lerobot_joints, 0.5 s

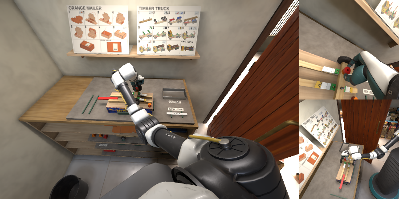R joints 43 -3 73 -29 -90 43, 614 -285 190, 0 1 -100, 66 -75 -1, 11, tips 15 28 124, 15 65 125, 7 44 69, -10 40 61, -21 40 55. Torso joints 445. Base. Head -33 46. Camera 61 -46 689, 59 -37 -72, -54 -84 0
{"j1.pos": 43.2, "j2.pos": -2.6, "j3.pos": 72.8, "j4.pos": -29.1, "j5.pos": -89.9, "j6.pos": 42.9, "grip.pos": 11, "thumb_x.pos": 14.6, "thumb_y.pos": 28.5, "thumb_z.pos": 124.3, "index_x.pos": 15.4, "index_y.pos": 64.6, "index_z.pos": 125.3, "middle_x.pos": 6.8, "middle_y.pos": 43.6, "middle_z.pos": 68.9, "ring_x.pos": -9.5, "ring_y.pos": 39.9, "ring_z.pos": 61.2, "little_x.pos": -21.2, "little_y.pos": 39.5, "little_z.pos": 55.4, "t1.pos": 445.0, "forward.pos": 0.0, "left.pos": 0.0, "turn_left.pos": 0.0, "pan.pos": -32.5, "tilt.pos": 45.9}

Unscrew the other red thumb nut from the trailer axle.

{"j1.pos": 41.3, "j2.pos": 12.4, "j3.pos": 82.5, "j4.pos": 23.0, "j5.pos": -88.7, "j6.pos": -16.6, "grip.pos": 0, "thumb_x.pos": 16.1, "thumb_y.pos": 41.3, "thumb_z.pos": 120.9, "index_x.pos": 17.6, "index_y.pos": 50.3, "index_z.pos": 120.5, "middle_x.pos": 6.9, "middle_y.pos": 43.7, "middle_z.pos": 64.0, "ring_x.pos": -9.5, "ring_y.pos": 40.4, "ring_z.pos": 57.8, "little_x.pos": -20.9, "little_y.pos": 41.0, "little_z.pos": 51.3, "t1.pos": 445.0, "forward.pos": 0.0, "left.pos": 0.2, "turn_left.pos": 0.0, "pan.pos": -32.5, "tilt.pos": 45.8}
